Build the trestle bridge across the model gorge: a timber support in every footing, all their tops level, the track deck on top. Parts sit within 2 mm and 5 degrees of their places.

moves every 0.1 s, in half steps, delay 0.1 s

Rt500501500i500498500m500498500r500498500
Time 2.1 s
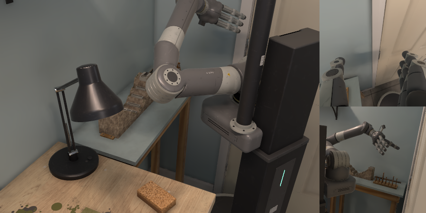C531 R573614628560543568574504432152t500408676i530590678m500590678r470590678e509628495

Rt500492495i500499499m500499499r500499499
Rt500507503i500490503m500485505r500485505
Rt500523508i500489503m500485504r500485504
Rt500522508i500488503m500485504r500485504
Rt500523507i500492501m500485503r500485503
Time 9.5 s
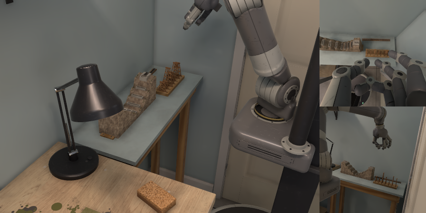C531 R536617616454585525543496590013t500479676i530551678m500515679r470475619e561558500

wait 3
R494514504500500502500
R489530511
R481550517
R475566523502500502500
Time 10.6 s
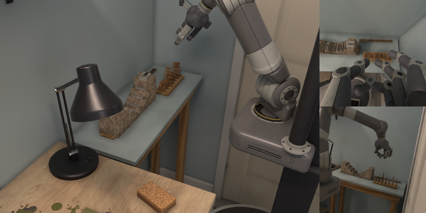C531 R527643625451584525543497590013t500479676i530551678m500515679r470475619e554560512

R467590530e458528544
R469588530502500502500e452534545
R473578525e458534538
R479564519502502502500e465532530
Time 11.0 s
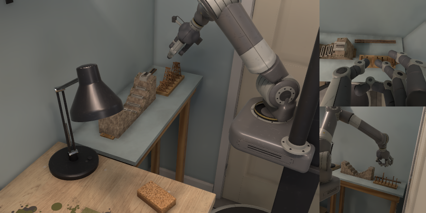C531 R520662631450583526543497590013t500479676i530551678m500515679r470475619e545567522

R485550513e473526521
R490540507e479520517
R496528504
R500518500
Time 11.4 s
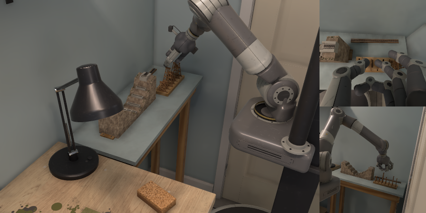C531 R518671633450582527543497590013t500479676i530551678m500515679r470475619e540571526

R500510500
R500506500
hold
hold
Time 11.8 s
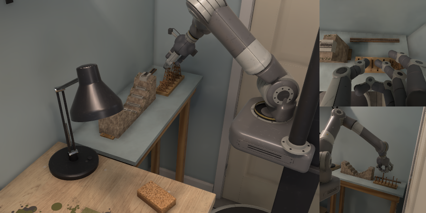C531 R518672633450582527543497590013t500479676i530551678m500515679r470475619e540572527

hold
R502506500
R504514500
R502516502
R500516500
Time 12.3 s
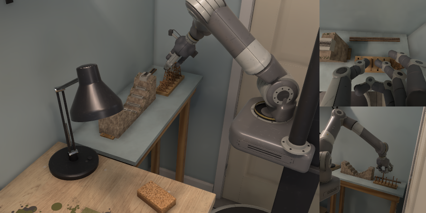C531 R518675633450582527543497590013t500479676i530551678m500515679r470475619e539573528

R500512500
R500508500
hold
hold
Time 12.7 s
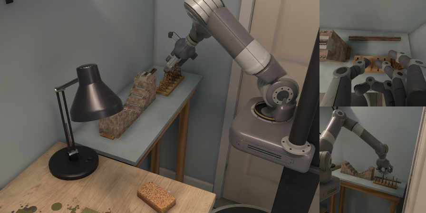C531 R518677633450582527543497590013t500479676i530551678m500515679r470475619e538574529

hold
Rt500506500m500491497
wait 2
Rt500504500m500495498
Rt500506499m500492496
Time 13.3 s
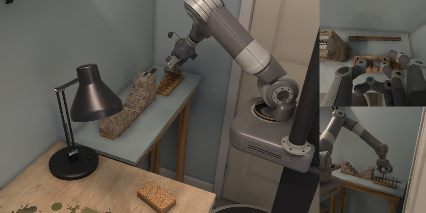C531 R518677633450582527543497590002t500484677i530551678m500509677r470475619e538574528

Rt500507498m500490495
Rt500508497m500488494
Rt500509496m500487494
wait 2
R500488500
R500474500
R502454500
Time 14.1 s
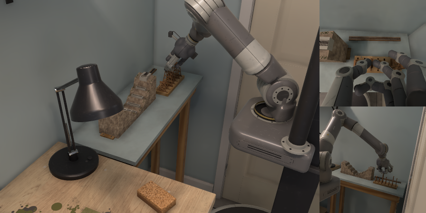C531 R518674633450582527543497590001t500485676i530551678m500509676r470475619e540572528

R500438500e521478479
R500418500e527474475
R498406498e531472472
R498408496e531474472
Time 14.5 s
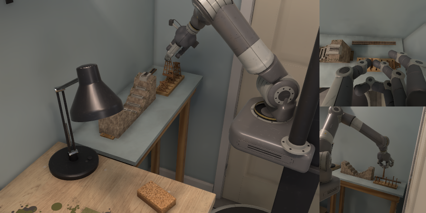C531 R518657633450582527543497590001t500485676i530551678m500509676r470475619e545566522

R493420488e525480471
R480440471e516488457
R465458450e509498441
R454480428500498502500e502508426
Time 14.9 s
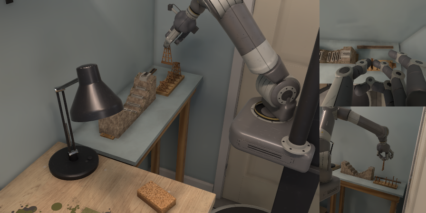C531 R514643627450582527543497590001t500485676i530551678m500509676r470475619e549564512

R448494417
R444500415500500502500
R443500413502500504500
R443500413
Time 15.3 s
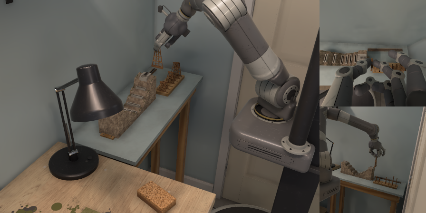C531 R502642608448581528543496590001t500485676i530551678m500509676r470475619e549569492

R445500413500500504500
R445502413
R445502413500498502500
R443502413500498502500
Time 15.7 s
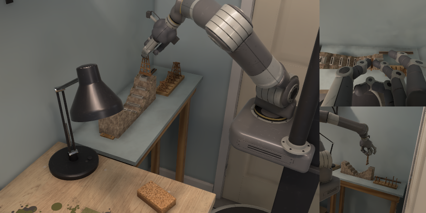C531 R489642588447580529543497590001t500485676i530551678m500509676r470475619e551577473

R446502419
R454510428e505548444
R463524442e500546454
R476546463e496536470
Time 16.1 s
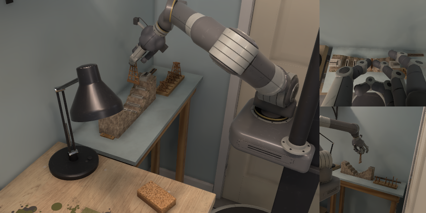C531 R479644572446579529543496590001t500485676i530551678m500509676r470475619e552588460

R489566483
R496578494
R500584500
R502574500
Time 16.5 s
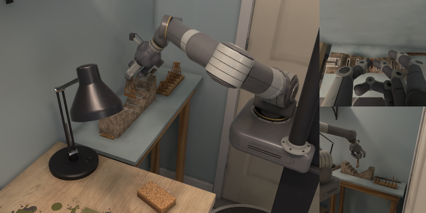C531 R477661570446579528543497590001t500485676i530551678m500509676r470475619e548595458

R502560500
R502540500
R500524500
R500512500
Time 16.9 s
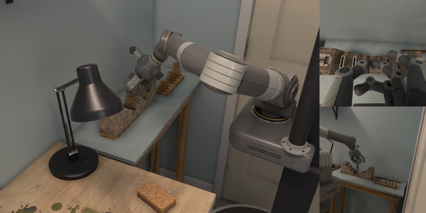C531 R477671570446579528543497590001t500485676i530551678m500509676r470475619e546599458

R500506500
hold
hold
R500500502
hold
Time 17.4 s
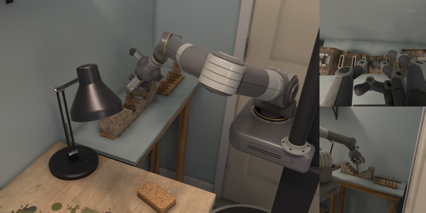C531 R477672570446579528543497590001t500485676i530551678m500509676r470475619e545599458

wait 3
R500500500
R498500500
R498502500
R498506500
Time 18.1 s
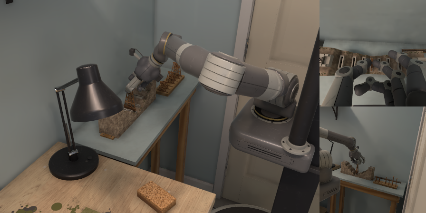C531 R477672570446579528543497590001t500485676i530551678m500509676r470475619e545599458

R500506500
R500504500
R502504500
hold
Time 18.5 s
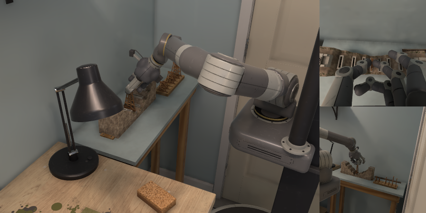C531 R477673570446579528543497590001t500485676i530551678m500509676r470475619e545600458

R504502502498500502500
R504502502
R504504502498498500500
R502504500498498500500
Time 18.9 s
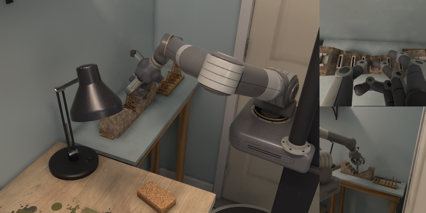C531 R477674570445579527542498591001t500485676i530551678m500509676r470475619e544599459

R498504502498500500500
R496504502498500498500
R494504504498500494500
R492502504498500494500
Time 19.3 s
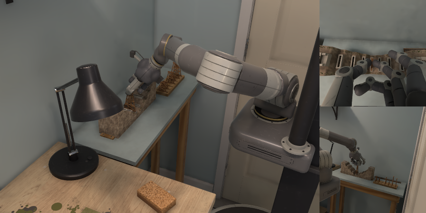C531 R477675571447581526542499591001t500485676i530551678m500509676r470475619e543599461

R494502502
hold
hold
Rt500492500m500505500
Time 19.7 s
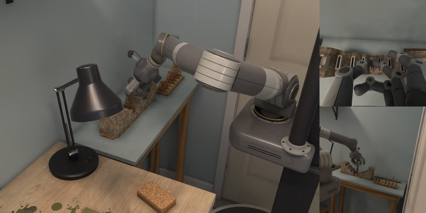C531 R476675571448581525542499591001t500485676i530551678m500509676r470475619e542599461

Rt500489499m500507500
Rt500490498m500506499
Rt500493500m500504501
Rt500500501m500501502
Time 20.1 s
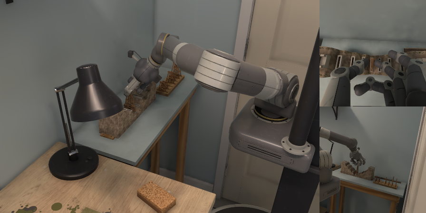C531 R476675571448581525542499591016t500475675i530551678m500515676r470475619e542599461

Rt500504501m500500502
Rm500499501
hold
hold
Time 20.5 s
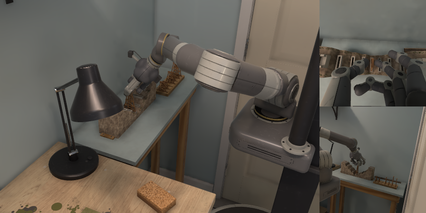C531 R476675571448581525542499591013t500478676i530551678m500515678r470475619e542599461

hold
R500498500
R500486500
R502470502e506490502
